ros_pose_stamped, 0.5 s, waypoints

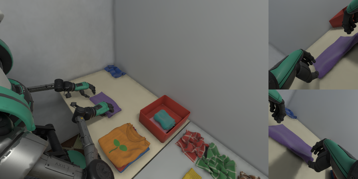R 423 -13 56, 40 6 -92, 90 16 40, 30, tips 15 24 124, 21 70 125, 4 70 125, -13 70 121, -28 72 110. L 421 194 57, 39 -5 -92, -91 12 -39, 30, tips 15 -25 124, 21 -70 125, 4 -69 125, -12 -70 122, -28 -72 109. Base. Camera 166 -516 707, 54 55 -63, 76 -65 8
right_pose: {position: {x: 0.4226, y: -0.0135, z: 0.0557}, orientation: {x: 0.630, y: 0.749, z: 0.154, w: 0.135}}
right_gripper: {position: 0.0302}
right_thumb: {thumb_x: 0.0151, thumb_y: 0.0244, thumb_z: 0.1243}
right_index: {index_x: 0.0213, index_y: 0.0696, index_z: 0.1255}
right_middle: {middle_x: 0.0040, middle_y: 0.0696, middle_z: 0.1251}
right_ring: {ring_x: -0.0130, ring_y: 0.0701, ring_z: 0.1212}
right_little: {little_x: -0.0278, little_y: 0.0720, little_z: 0.1096}
left_pose: {position: {x: 0.4211, y: 0.1940, z: 0.0566}, orientation: {x: -0.645, y: 0.737, z: -0.150, w: 0.134}}
left_gripper: {position: 0.0299}
left_thumb: {thumb_x: 0.0149, thumb_y: -0.0245, thumb_z: 0.1241}
left_index: {index_x: 0.0209, index_y: -0.0695, index_z: 0.1253}
left_middle: {middle_x: 0.0038, middle_y: -0.0694, middle_z: 0.1249}
left_ring: {ring_x: -0.0123, ring_y: -0.0699, ring_z: 0.1216}
left_little: {little_x: -0.0275, little_y: -0.0719, little_z: 0.1094}
base: {forward: 0.0000, left: 0.0000, turn_left: 0.000}

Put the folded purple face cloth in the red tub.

right_pose: {position: {x: 0.4222, y: -0.0096, z: 0.0778}, orientation: {x: 0.601, y: 0.782, z: 0.127, w: 0.103}}
right_gripper: {position: 0.0369}
right_thumb: {thumb_x: 0.0149, thumb_y: 0.0208, thumb_z: 0.1243}
right_index: {index_x: 0.0213, index_y: 0.0729, index_z: 0.1255}
right_middle: {middle_x: 0.0039, middle_y: 0.0729, middle_z: 0.1251}
right_ring: {ring_x: -0.0120, ring_y: 0.0733, ring_z: 0.1212}
right_little: {little_x: -0.0278, little_y: 0.0752, little_z: 0.1096}
left_pose: {position: {x: 0.4205, y: 0.1990, z: 0.0780}, orientation: {x: -0.654, y: 0.739, z: -0.121, w: 0.107}}
left_gripper: {position: 0.0308}
left_thumb: {thumb_x: 0.0150, thumb_y: -0.0244, thumb_z: 0.1241}
left_index: {index_x: 0.0209, index_y: -0.0691, index_z: 0.1253}
left_middle: {middle_x: 0.0038, middle_y: -0.0690, middle_z: 0.1248}
left_ring: {ring_x: -0.0123, ring_y: -0.0706, ring_z: 0.1216}
left_little: {little_x: -0.0274, little_y: -0.0713, little_z: 0.1094}
base: {forward: 0.0002, left: 0.0000, turn_left: 0.000}
